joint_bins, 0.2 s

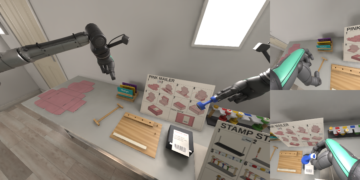R joints 64 76 -45 100 99 -82 74, 481 -300 303, -14 75 -64, 69 -39 -61, 14, tips 15 30 124, 24 59 125, 5 60 125, -10 43 56, -22 42 51. L joints 110 51 -90 101 76 -86 74, 540 192 333, -9 -16 -98, -92 -37 14, 28, tips 16 -17 106, 16 -77 108, 7 -44 74, -10 -40 66, -21 -39 60. Torso joints 298. Base. Head 9 31. Camera 121 13 570, 80 13 -58, 15 -99 -1

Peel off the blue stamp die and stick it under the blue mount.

128 131 126 129 109 127 114 0 128 128 128 128 128 128 128 128 128 128 128 128 128 128 128 128 128 128 128 128 128 128 74 128 128 128 128 128 128 128 128 128 128 128 128 128 128 128 128 128 128 128 128 128
